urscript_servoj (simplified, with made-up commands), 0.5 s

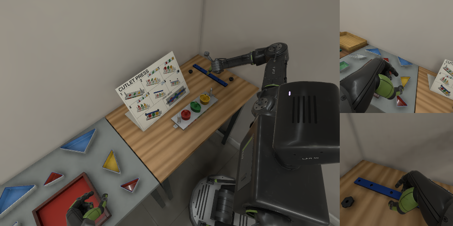R joints 37 100 -66 97 45 -66 151, 326 -705 58, 43 -22 -88, -49 -87 -2, 26, tips 15 19 124, 15 76 125, 6 44 74, -10 40 66, -21 40 59. L joints 74 71 -50 105 95 -56 59, 523 253 323, 14 -75 -64, -98 -18 -1, 18, tips 15 -24 124, 15 -70 126, 7 -44 74, -10 -40 66, -21 -39 59. Torso joints 454. Base. Camera 245 258 886, 24 -53 -81, -94 -32 -6
right: servoj([0.6492, 1.7415, -1.1533, 1.6958, 0.7851, -1.1452, 2.6363])
right: rq_move(186)
right: set_thumb([0.015, 0.019, 0.124])
right: set_index([0.015, 0.076, 0.125])
right: set_middle([0.006, 0.044, 0.074])
right: set_ring([-0.010, 0.040, 0.066])
right: set_little([-0.021, 0.040, 0.059])
left: servoj([1.2928, 1.2471, -0.8784, 1.8298, 1.6512, -0.9724, 1.0367])
left: rq_move(208)
left: set_thumb([0.015, -0.024, 0.124])
left: set_index([0.015, -0.070, 0.126])
left: set_middle([0.007, -0.044, 0.074])
left: set_ring([-0.010, -0.040, 0.066])
left: set_little([-0.021, -0.039, 0.059])
set_torso([0.454])
set_base([0.000, 0.000, 0.0000])

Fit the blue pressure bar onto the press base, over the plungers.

right: servoj([0.6274, 1.7146, -1.1814, 1.6636, 0.7616, -1.1217, 2.6743])
right: rq_move(187)
right: set_index([0.014, 0.075, 0.125])
left: rq_move(209)
left: set_thumb([0.016, -0.025, 0.124])
left: set_index([0.016, -0.070, 0.126])
left: set_middle([0.007, -0.044, 0.075])
left: set_little([-0.022, -0.040, 0.059])
set_base([0.000, 0.000, 0.0004])
